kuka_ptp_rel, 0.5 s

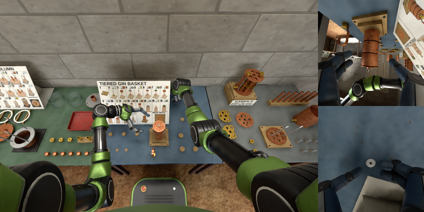R joints -9 33 48 16 -43 155, 705 -105 24, 0 0 -100, -90 -43 0, 35, tips 0 -26 130, 12 26 131, -12 25 131. L joints 11 -1 98 65 -80 171, 451 85 150, -29 -81 -51, 94 -33 -1, 85, tips 0 52 146, 12 -50 147, -12 -50 147. Torso joints 716. Base. Head 0 58. Camera 103 0 887, 53 0 -85, 0 -100 0

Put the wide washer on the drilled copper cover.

R: PTP_REL {A1 -0.02, A2 2.08, A3 -6.97, A4 1.76, A5 4.69, A6 -2.26}
R: GRIP(34.3)
L: GRIP(85.1)
